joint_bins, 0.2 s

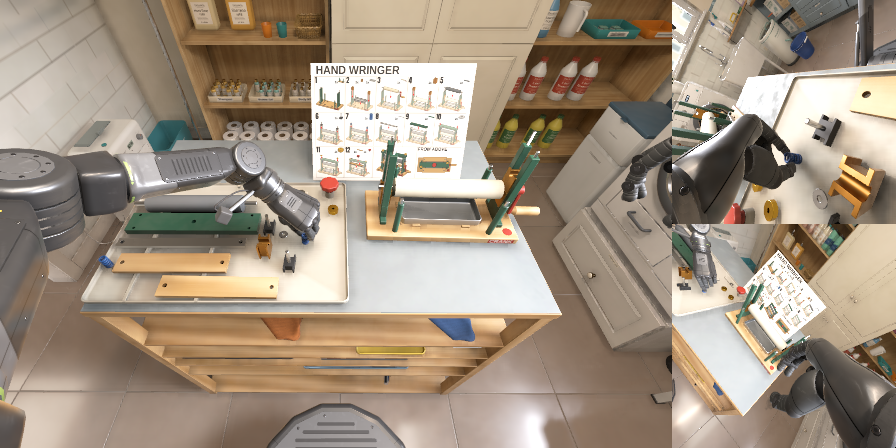R joints 75 101 -51 121 103 -72 4, 331 -401 1162, -1 0 -100, 94 34 0, 33, tips 15 23 125, 23 71 126, 6 71 126, -10 40 66, -22 39 59. L joints 84 26 -110 69 137 -52 -106, 504 69 874, 21 -13 -97, 50 87 -1, 5, tips 16 -32 124, 16 -59 126, 7 -44 65, -10 -42 58, -21 -41 53. Torso joints 351. Base. Head 0 50. Camera 72 -2 1438, 64 0 -77, 0 -100 0

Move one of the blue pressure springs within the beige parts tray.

128 128 128 128 128 128 128 86 128 128 128 128 128 128 128 128 128 128 128 128 128 128 128 128 128 128 128 128 128 128 4 127 131 128 127 125 128 128 128 126 128 128 128 128 128 127 128 128 128 128 128 128
